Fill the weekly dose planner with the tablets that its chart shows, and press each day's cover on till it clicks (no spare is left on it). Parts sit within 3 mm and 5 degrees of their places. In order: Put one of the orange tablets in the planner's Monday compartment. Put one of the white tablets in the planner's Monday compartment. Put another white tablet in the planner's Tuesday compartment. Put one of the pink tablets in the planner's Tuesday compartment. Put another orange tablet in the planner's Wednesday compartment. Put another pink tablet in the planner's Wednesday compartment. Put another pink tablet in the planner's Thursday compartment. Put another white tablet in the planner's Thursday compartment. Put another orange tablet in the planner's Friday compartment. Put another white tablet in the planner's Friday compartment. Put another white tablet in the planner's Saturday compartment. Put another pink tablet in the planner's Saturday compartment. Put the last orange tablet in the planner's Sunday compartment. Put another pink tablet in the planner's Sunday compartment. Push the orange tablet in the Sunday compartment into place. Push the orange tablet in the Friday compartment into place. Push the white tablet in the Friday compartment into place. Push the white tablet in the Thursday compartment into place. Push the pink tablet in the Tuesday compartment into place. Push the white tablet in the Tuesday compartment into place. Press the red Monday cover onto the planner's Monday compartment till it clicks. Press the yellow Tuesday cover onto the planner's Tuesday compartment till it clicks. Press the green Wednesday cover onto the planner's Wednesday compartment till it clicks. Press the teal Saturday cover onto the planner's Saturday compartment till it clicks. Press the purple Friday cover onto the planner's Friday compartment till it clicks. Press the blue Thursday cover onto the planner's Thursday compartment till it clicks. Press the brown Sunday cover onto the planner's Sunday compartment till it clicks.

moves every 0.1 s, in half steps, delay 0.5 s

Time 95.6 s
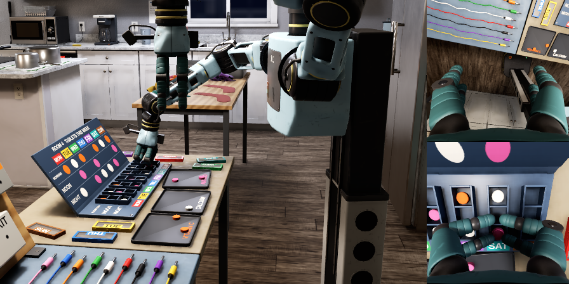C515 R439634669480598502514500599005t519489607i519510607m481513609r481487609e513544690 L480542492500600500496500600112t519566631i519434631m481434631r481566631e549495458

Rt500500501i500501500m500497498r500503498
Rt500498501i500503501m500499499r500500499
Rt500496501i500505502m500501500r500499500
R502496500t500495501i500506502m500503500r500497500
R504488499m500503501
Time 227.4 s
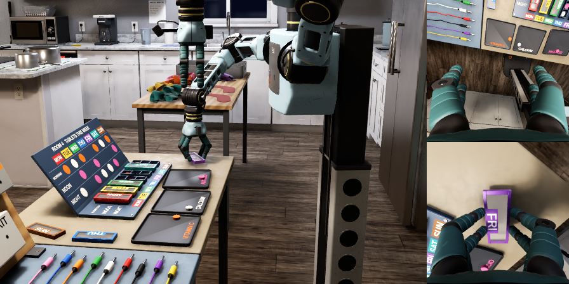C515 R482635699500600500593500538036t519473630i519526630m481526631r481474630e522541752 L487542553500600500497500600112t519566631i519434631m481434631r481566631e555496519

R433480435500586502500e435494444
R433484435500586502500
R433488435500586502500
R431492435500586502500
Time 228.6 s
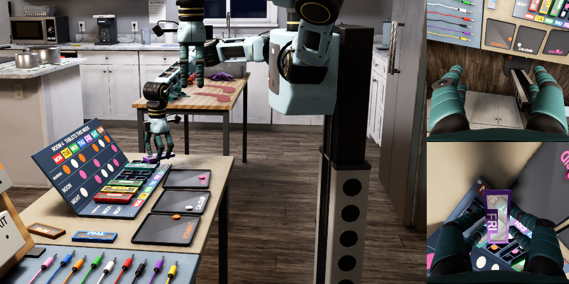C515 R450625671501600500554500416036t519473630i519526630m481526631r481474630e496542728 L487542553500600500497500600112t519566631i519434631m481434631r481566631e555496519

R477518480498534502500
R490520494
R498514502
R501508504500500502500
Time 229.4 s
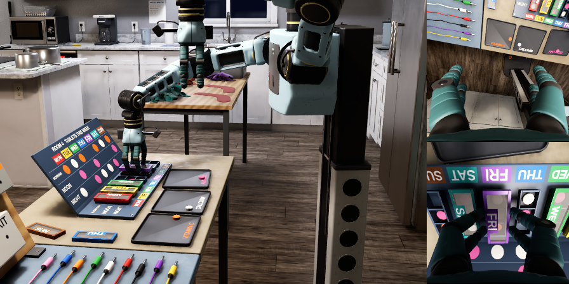C515 R434630655501600500485500401036t519473630i519526630m481526631r481474630e488549703 L487542553500600500497500600112t519566631i519434631m481434631r481566631e555496519

R502502502t500516495i500476491m500475491r500525491
R502506502t500520494i500471489m500470488r500530488
R502510502i500470488r500530487
R502512502t500519494m500470488
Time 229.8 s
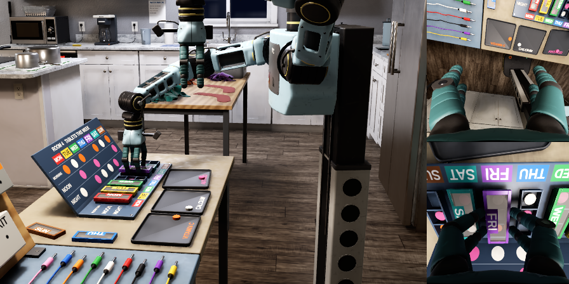C515 R434630655500600500485500401036t519473630i519526630m481526631r481474630e488550703 L487542553500600500497500600112t519566631i519434631m481434631r481566631e555496519

R502514502r500530488
R502516502
R502522502
R502522502498500500500
R502526502
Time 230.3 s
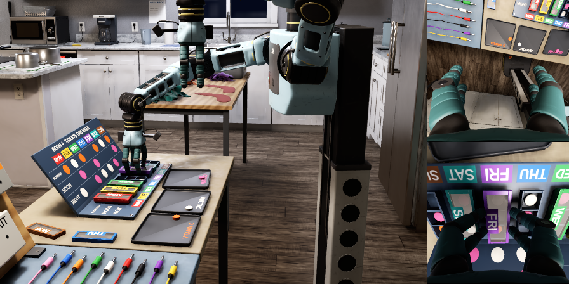C515 R434631655500600500486500401035t519475630i519525630m481526631r481475630e488550703 L487542553500600500497500600112t519566631i519434631m481434631r481566631e555496519

R502530502
R502530502
R502526500
R502510502
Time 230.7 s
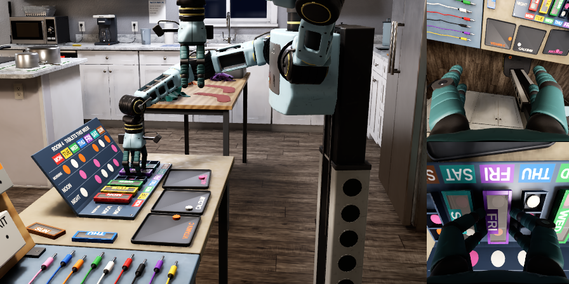C515 R434633655500600500485500401035t519475630i519525630m481525630r481475630e489552702 L487542553500600500497500600112t519566631i519434631m481434631r481566631e555496519

R502496502
R502494502
R502496500500500500500
R502496500
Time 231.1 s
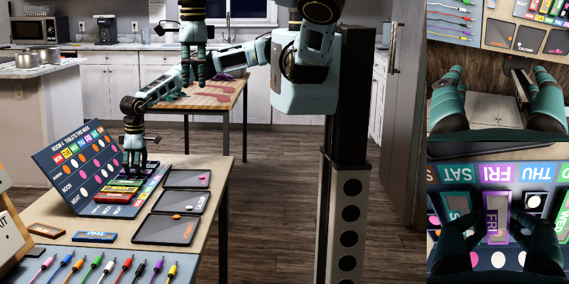C515 R434634655499600500485499401034t519474630i519525630m481525630r481475630e489552701 L488542553500600500497500600112t519566631i519434631m481434631r481566631e555496519

hold
hold
Rt500515496i500477492m500477492r500523492
Rt500505499i500492498m500492498r500508498
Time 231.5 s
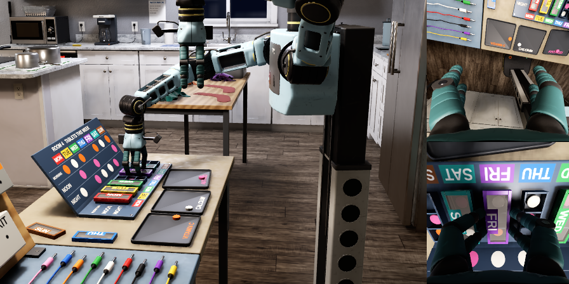C515 R434634655500600500485500401035t519474630i519525630m481525630r481474630e489552702 L486542553500600500497500600112t519566631i519434631m481434631r481566631e555496519

Rt500499500i500501500m500501500r500499500
Rt500499500i500502500m500502500r500499500
R502496502
R502484502
R502470502
R502450502
R502440502m500501500r500499500e496464509
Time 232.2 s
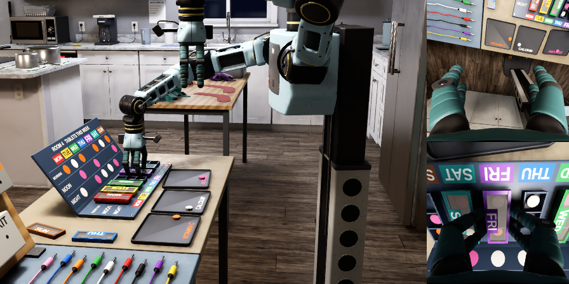C515 R434633655500600500485500401038t519472630i519527630m481527630r481472631e489551702 L487542553500600500497500600112t519566631i519434631m481434631r481566631e555496519

R502454502t500499500i500501500
R502474502t500499501i500502501
Rt500498501m500501501
hold
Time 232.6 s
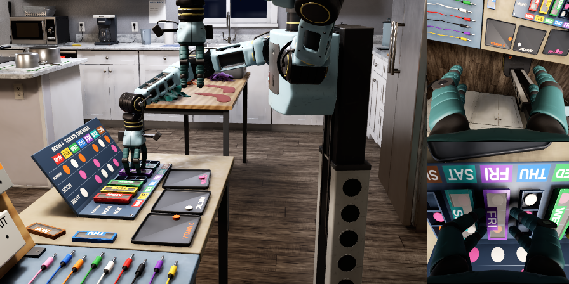C515 R434630655499600500485500401039t519472630i519527630m481528630r481472631e489550703 L487542553500600500497500600112t519566631i519434631m481434631r481566631e555496519

hold
hold
B502505506
B506513517
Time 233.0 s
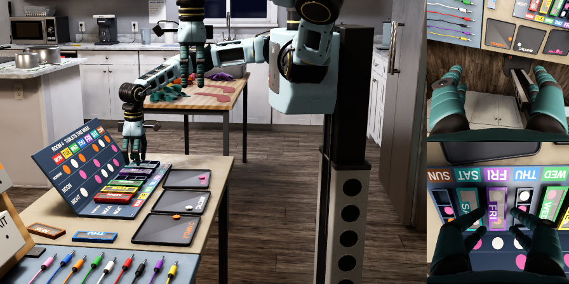C515 R434623655499600500485500401040t519472630i519528630m481528630r481471631e488545705 L487542553500600500497500600112t519566631i519434631m481434631r481566631e555495519

B510523531
B514532543
B517540553
B520547562
B521553570
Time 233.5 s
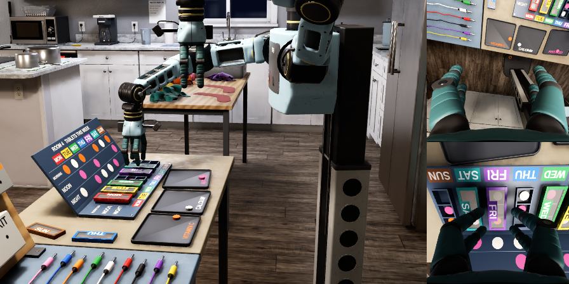C515 R434623654500600500486500401043t519470631i519530631m481529631r481471631e488545704 L487542553500600500497500600112t519566631i519434631m481434631r481566631e555495519

B523557576
B524560579
B524561581
B523561580
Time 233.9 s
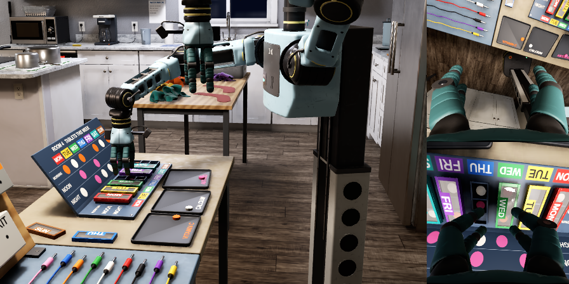C515 R427623626500600499497499400043t519470631i519530631m481529631r481471631e475545681 L492542531500600500486500599112t519566631i519434631m481434631r481566631e564495505

B522558577
B522554571
B520548564
B517541555
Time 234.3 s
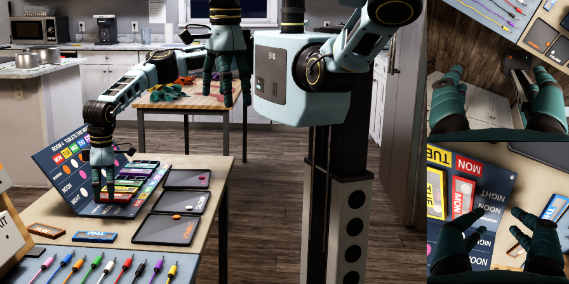C515 R424623571500600500518500402043t519470631i519530631m481529631r481471631e460545636 L508542492500600500465500594112t519566631i519434631m481434631r481566631e584495482

B514534545
B511525534
B507515521
hold
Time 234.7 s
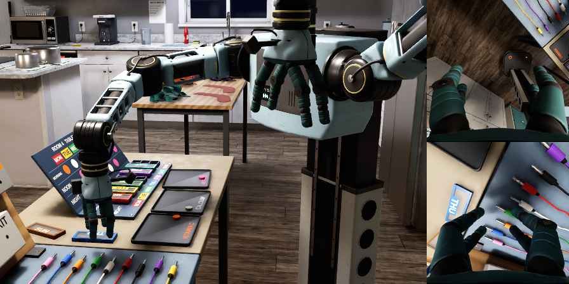C515 R435623514500600500540500408043t519470631i519530631m481529631r481471631e454545586 L533542455500600501445499584112t519566631i519434631m481434631r481566631e609496463

hold
R498498509500498500500t500499500i500501500m500501500r500498501 B500500500
R496500517500484500500t500497500i500503500m500503500r500497501
R494500528500468500500t500498500
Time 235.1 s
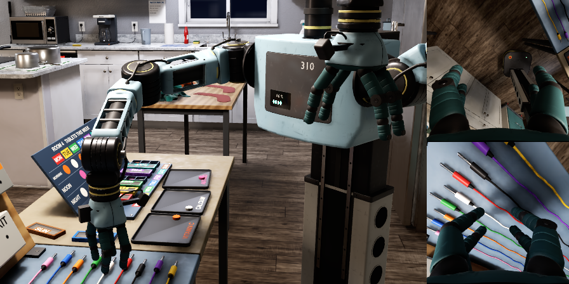C515 R447623481500600500552500415043t519470631i519530631m481529631r481471631e456545555 L553542436500600501434499575112t519566631i519434631m481434631r481566631e627495454

R482502551500444500500i500502500r500498500
R473502573500426498500
R468502587500414498500
R466502589500412498500
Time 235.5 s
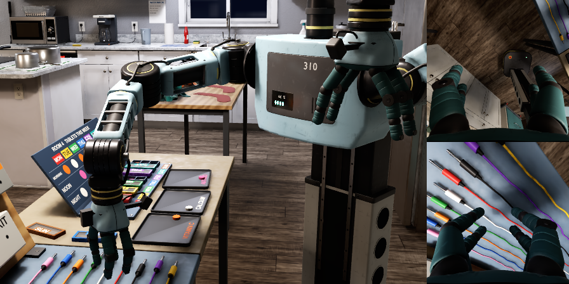C515 R448623479500600500553500415043t519470631i519530631m481529631r481471631e457545552 L554542436500600500433500574112t519566631i519434631m481434631r481566631e628495454

R468500587500410500500
R470502586500410500500
R470502586502410500500
R470504586502410500500
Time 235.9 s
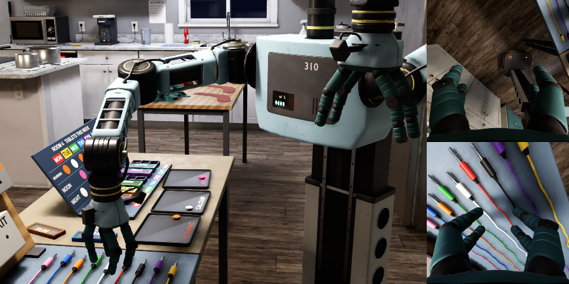C515 R445624485500600500575500434047t519468631i519532631m481532631r481468631e453544559 L555542434500600501433499574112t519566631i519434631m481434631r481566631e629495454

R470504586502410500500
R470504586500410500500
R470504586500410500500e500488567
R470506586500410500500
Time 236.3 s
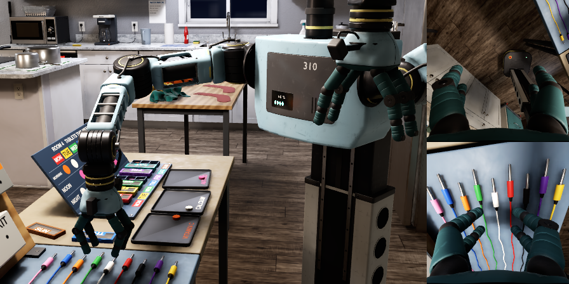C515 R440624501500600499598499482047t519468631i519532631m481532631r481468631e449543573 L555542435500600500433500574112t519566631i519434631m481434631r481566631e629495454

R470510586502410500500
R469512584502410500500
R469516584500410500500
R471520582500412500500
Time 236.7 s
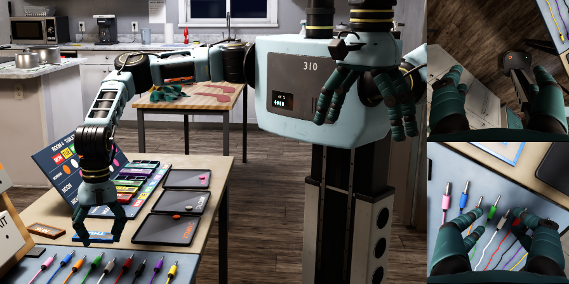C515 R435625514501600500596499529047t519468631i519532631m481532631r481468631e448542586 L555542435500600500433500574112t519566631i519434631m481434631r481566631e629495454

R476522569500424500500
R484520550500442502500
R492512528500466502500
R497506513500484500500
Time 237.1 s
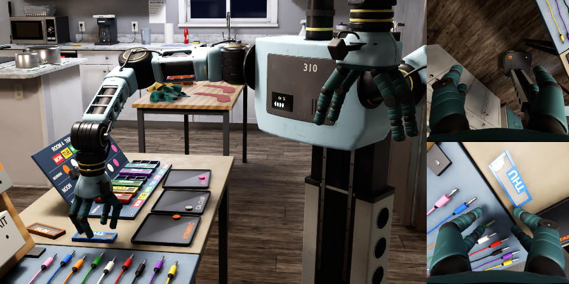C515 R429626530501600500561499579047t519468631i519532631m481532631r481468631e449541598 L555542435500600500433500574112t519566631i519434631m481434631r481566631e629496454

hold
hold
hold
R503518497500500502500
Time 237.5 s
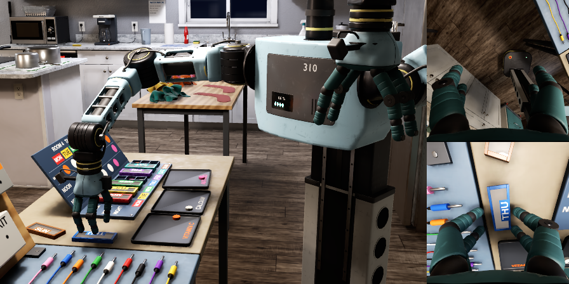C515 R424630543501600500519500598047t519468631i519532631m481532631r481468631e451542606 L555542435500600500433500574112t519566631i519434631m481434631r481566631e629496454

R505534495
R505544495
R502538498
R502524500
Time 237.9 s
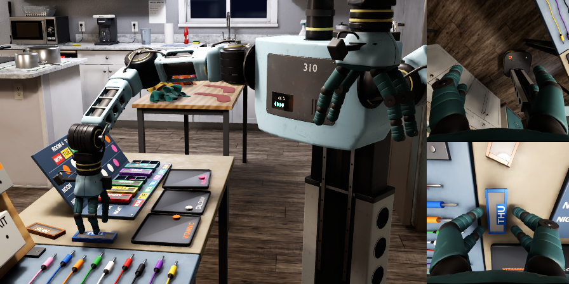C515 R423631544501600500512500599047t519468631i519532631m481532631r481468631e451542607 L554542435500600500433500574112t519566631i519434631m481434631r481566631e628496454

hold
Rt500499500
Rt500506500i500494500m500494500r500506500
Rt500501500i500498500m500498500r500502500
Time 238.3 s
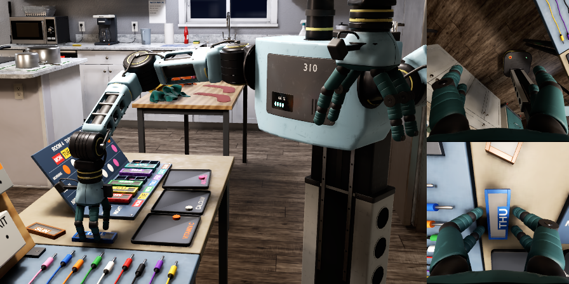C515 R424637544500600501512499599047t519468631i519532631m481532631r481468631e451544605 L554542435500600500433500574112t519566631i519434631m481434631r481566631e628496454

Rt500505499i500493499m500492499r500508499
Rt500508498i500488497m500486497r500513497
R502500502t500509498i500486497m500485497r500515497
R500488502t500508498e500490500
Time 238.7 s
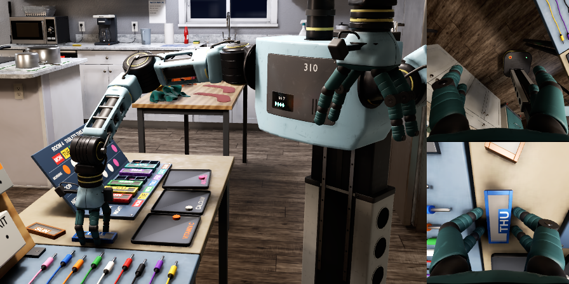C515 R424638543500600500512500599047t519468631i519532631m481532631r481468631e451545604 L555542435500600500433500574112t519566631i519434631m481434631r481566631e628496454

R500476502e501488506
R500476502e501488506
Rt500507499e501496504
hold
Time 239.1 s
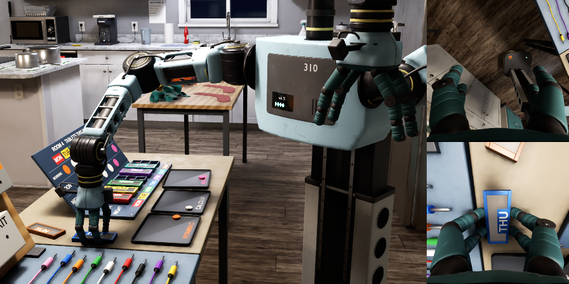C515 R424638543500600500512500599037t519473630i519526630m481526631r481473630e451545604 L555542435500600500433500574112t519566631i519434631m481434631r481566631e628496454

hold
hold
R502494500
R503488503
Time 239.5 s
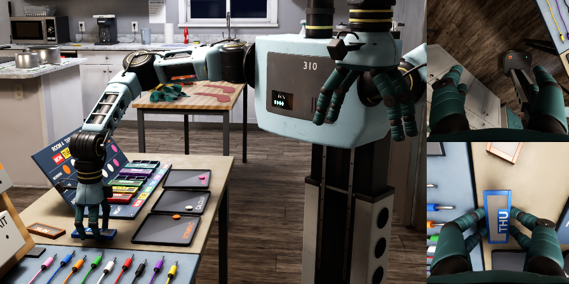C515 R424635544500600500512500599036t519474630i519526631m481526631r481474630e451543605 L554542435500600500433500574112t519566631i519434631m481434631r481566631e629495453

R504480518
R505472540
R507466572
R509464600
R509468619500502500500
